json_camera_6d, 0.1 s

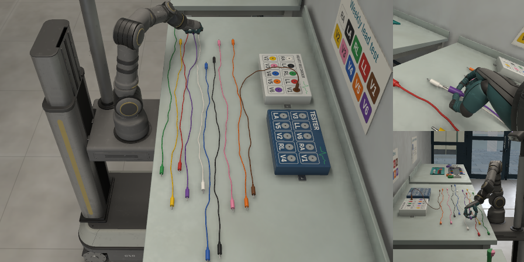R -12 -423 1832, 2 29 96, 100 -3 -1, 1, tips 15 28 90, 15 49 92, 5 36 54. Base. Camera 1917, -1 -69 -72
{"arm": {"position": [-0.012, -0.423, 1.832], "rotation": [-0.022, -0.956, 0.293, 1.000, -0.027, -0.011], "gripper": 0.001, "thumb": [0.015, 0.028, 0.090], "index": [0.015, 0.049, 0.092], "middle": [0.005, 0.036, 0.054]}, "base": [0.000, 0.000, 0.000]}

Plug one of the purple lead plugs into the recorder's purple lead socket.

{"arm": {"position": [0.027, -0.400, 1.781], "rotation": [-0.107, -0.872, 0.477, 0.993, -0.121, 0.000], "gripper": 0.000, "thumb": [0.015, 0.033, 0.089], "index": [0.016, 0.044, 0.090], "middle": [0.005, 0.037, 0.054]}, "base": [0.000, 0.000, 0.000]}
